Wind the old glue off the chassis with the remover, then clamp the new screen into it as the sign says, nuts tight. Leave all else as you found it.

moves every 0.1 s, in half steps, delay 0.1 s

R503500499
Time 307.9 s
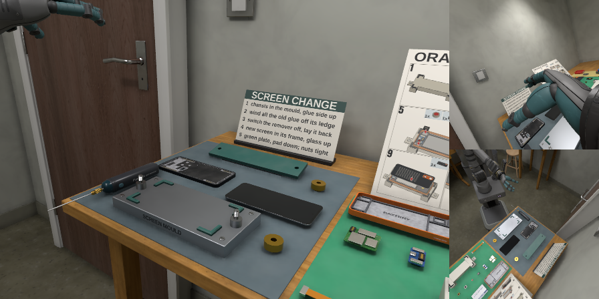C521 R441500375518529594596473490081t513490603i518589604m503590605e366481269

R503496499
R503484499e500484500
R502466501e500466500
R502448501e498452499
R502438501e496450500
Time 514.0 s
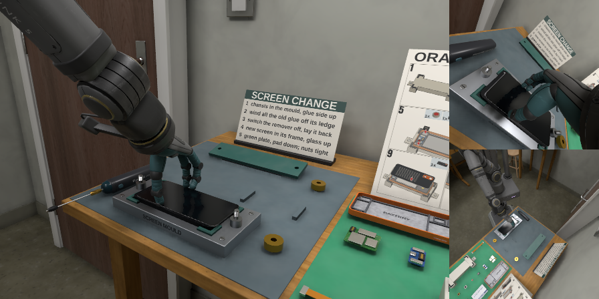C521 R479563369499600503556498583057t513506604i518574606m504576605e425461310

R503508503
R503506503i500502500
Rt500498500i500500501m500501501
R501506498m500502501
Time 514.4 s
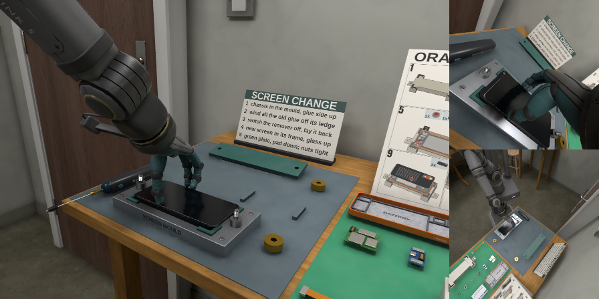C521 R480563369499600503556498583059t513504604i518577605m504574604e425461311

R498506495i500499500
R495506491
R493506491
Rt500502500i500499500m500498501
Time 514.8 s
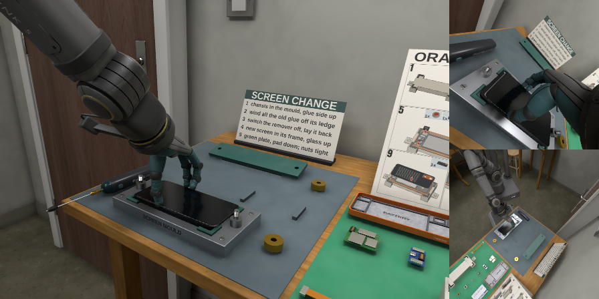C521 R479563369499600503556498583060t513504604i518576605m504577605e425461310

hold
R500506500
R500506504
R499506506
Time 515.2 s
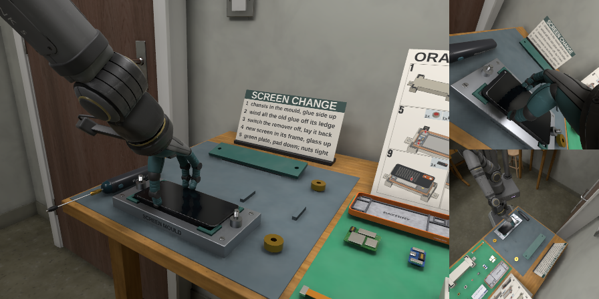C521 R479563368499600503556498583060t513504604i518576605m504578605e425462309

R497506507m500496500
R492506508
R490506509
R489506506
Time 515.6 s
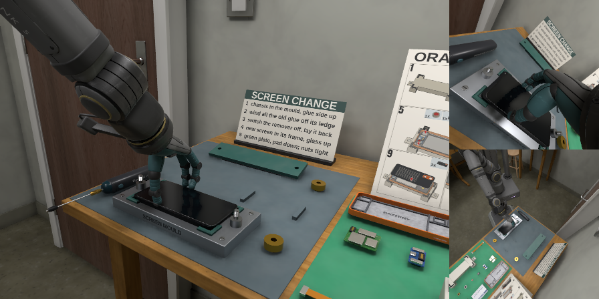C521 R479563369499600503556498583059t512504604i518575605m503576605e425461309

R489506506
R490506502
R489506500
R490506498
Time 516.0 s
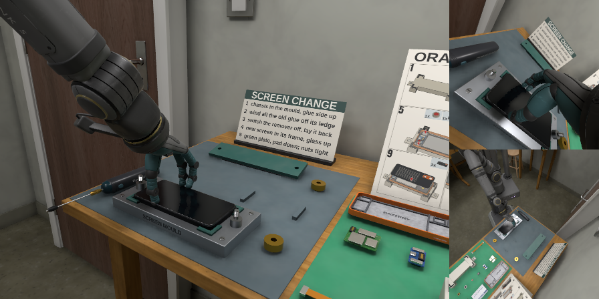C521 R477564370500600503556498583059t511505604i518575605m503576605e424461309

R491506496
hold
hold
R497506501
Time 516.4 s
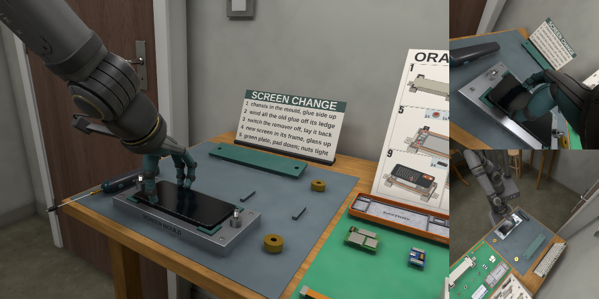C521 R476564370499600503556498583058t511507604i518575605m503578605e424461309

R498506504
hold
hold
hold
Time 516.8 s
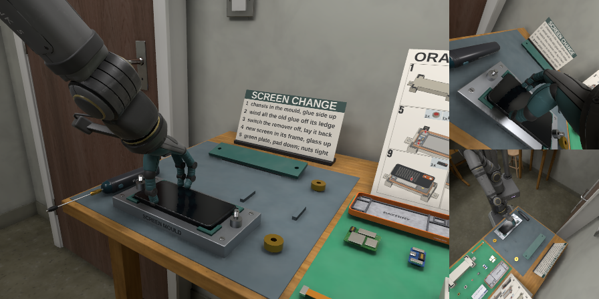C521 R477564370499600503556498583058t511506604i518575605m503577605e424461309

R497502501
R497498501
R499492502
R502484501
R514472493t501499500i500501500m500499500
